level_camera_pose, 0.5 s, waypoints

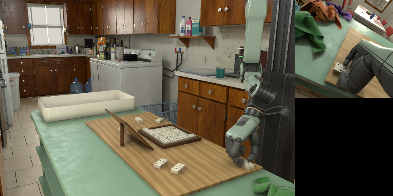R 336 425 852, 8 99 -13, -90 1 -44, 10, tips 22 34 129, 24 75 131, 8 52 89, -13 48 79. Camera 446, 0 22 98, 100 0 0
R584606463508599487410501456010t500500500i500500500m500500500r500500500

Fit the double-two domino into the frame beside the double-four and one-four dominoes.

R584604463508599488410502456000t500504498i500495497m500500492r500500494
